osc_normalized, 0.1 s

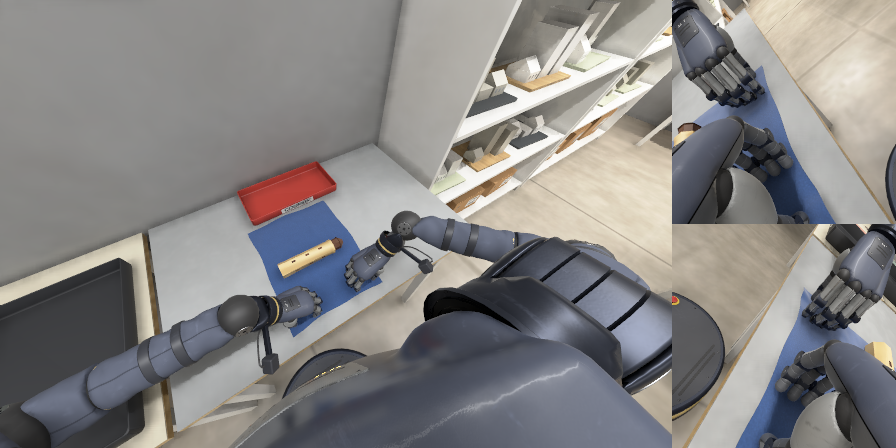R 294 -232 15, 0 2 -100, -2 100 2, 41, tips 15 18 124, 21 74 125, 4 74 125, -13 75 121, -28 76 109. L 287 -35 15, 0 -2 -100, -3 100 -2, 43, tips 15 -16 124, 21 -74 126, 4 -74 125, -12 -75 122, -27 -77 109. Base. Head -29 54. Camera 114 -35 652, 52 -28 -81, -48 -88 0

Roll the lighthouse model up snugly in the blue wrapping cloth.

[-0.001, 0.010, 0.003, 0.000, 0.000, 0.000, 0.31, 0.000, 0.000, 0.000, 0.000, -0.007, 0.000, 0.000, -0.009, 0.000, 0.000, -0.009, 0.000, 0.000, -0.007, 0.000, 0.002, -0.007, 0.002, 0.000, 0.000, 0.000, 0.30, 0.000, 0.000, 0.000, 0.000, 0.009, 0.000, 0.000, 0.009, 0.000, 0.000, 0.009, 0.000, 0.000, 0.007, 0.000, 0.000, 0.000, 0.000, 0.000, 0.000]
